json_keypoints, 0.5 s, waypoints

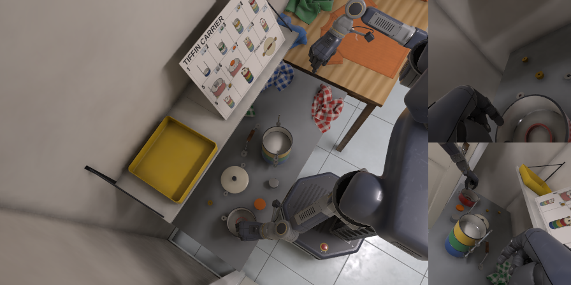R 375 -281 372, 3 13 -99, 25 96 14, 24, tips 15 20 124, 15 74 125, 6 44 74, -10 40 66, -22 39 60. L 319 378 95, 21 12 -97, -84 -49 -24, 12, tips 15 -28 124, 15 -67 125, 6 -43 74, -10 -40 66, -21 -39 59. Base. Camera 207 446 1484, 29 -21 -93, -82 -55 -13
{"right": {"points": [371.3, -297.6, 491.2, 369.7, -302.7, 369.3, 381.0, -260.2, 375.4], "thumb": [15.1, 19.5, 124.1], "index": [15.3, 74.2, 124.9], "middle": [6.1, 43.7, 74.3], "ring": [-10.2, 39.9, 65.8], "little": [-21.7, 38.6, 59.8]}, "left": {"points": [293.1, 363.7, 211.8, 305.4, 369.8, 91.5, 332.3, 385.5, 99.4], "thumb": [15.0, -27.9, 123.9], "index": [15.4, -66.8, 124.6], "middle": [6.1, -43.3, 73.8], "ring": [-9.7, -40.2, 65.9], "little": [-20.9, -39.2, 59.4]}, "base": [0.0, 0.0, 0.000]}

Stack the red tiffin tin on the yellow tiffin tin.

{"right": {"points": [371.2, -297.5, 491.1, 369.6, -302.8, 369.2, 381.0, -260.0, 375.4], "thumb": [15.3, 20.1, 124.2], "index": [15.2, 73.4, 124.9], "middle": [6.1, 43.8, 74.2], "ring": [-10.3, 39.8, 65.7], "little": [-21.4, 38.6, 59.9]}, "left": {"points": [303.8, 331.0, 211.6, 312.6, 339.3, 90.9, 336.1, 364.1, 99.5], "thumb": [15.0, -27.3, 123.5], "index": [15.5, -66.8, 124.5], "middle": [6.0, -43.3, 73.6], "ring": [-9.5, -40.0, 65.4], "little": [-21.6, -39.2, 59.5]}}
